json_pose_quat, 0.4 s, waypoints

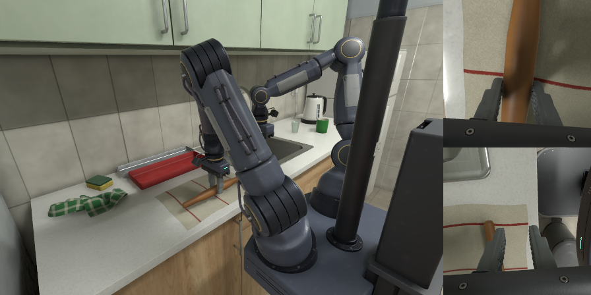R 342 -60 151, -1 0 -100, -100 -4 1, 28. L 394 116 36, 0 0 -100, 100 5 0, 34. Base. Camera -188 544 480, 73 -58 -36, -63 -77 -4
{"right": {"position": [0.342, -0.060, 0.151], "rotation": [0.003, 0.722, -0.691, -0.001], "gripper": 0.028}, "left": {"position": [0.394, 0.116, 0.036], "rotation": [0.001, 0.688, 0.726, -0.001], "gripper": 0.034}, "base": [0.000, 0.000, 0.000]}

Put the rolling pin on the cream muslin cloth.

{"right": {"position": [0.343, -0.061, 0.151]}, "left": {"position": [0.394, 0.117, 0.023], "rotation": [0.000, 0.688, 0.726, -0.001], "gripper": 0.054}}
